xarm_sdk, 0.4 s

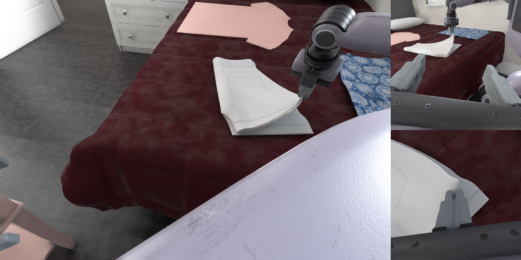R 355 -555 101, 11 -31 -94, -93 -36 1, 4. L 348 104 219, -5 -100 -7, -96 7 -26, 94. Camera 124 -43 468, 56 -36 -74, -54 -84 0
right.set_servo_cartesian([355.2, -554.6, 101.3, 179.5, -19.2, -68.8])
right.set_gripper_position(33)
left.set_servo_cartesian([347.5, 104.3, 218.6, -105.0, -74.4, -168.6])
left.set_gripper_position(850)

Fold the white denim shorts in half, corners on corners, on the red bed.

right.set_servo_cartesian([334.8, -551.9, 57.1, 178.8, -19.2, -70.9])
right.set_gripper_position(0)
left.set_servo_cartesian([347.7, 104.3, 218.5, -105.0, -74.4, -168.6])
